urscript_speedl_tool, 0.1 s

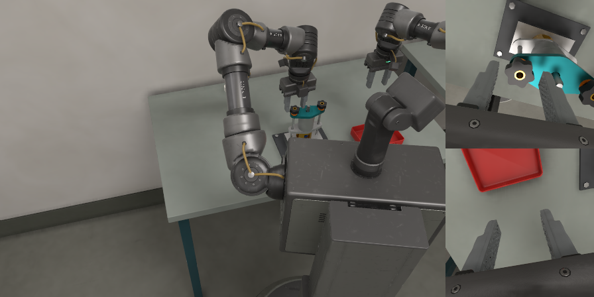R 505 937 1133, 0 100 0, -97 0 -25, 48. L 213 966 1055, 0 100 0, 95 0 31, 48. Base. Camera 1172, -3 74 67, 100 4 0

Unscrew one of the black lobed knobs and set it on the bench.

speedl(in_tool([0.000, 0.000, 0.000, 0.00, 0.00, 0.00]), a=5) # right
rq_move(143) # right
speedl(in_tool([-0.002, -0.003, 0.029, 0.00, 0.00, 0.00]), a=5) # left
rq_move(143) # left
set_base([0.000, 0.000, 0.00])
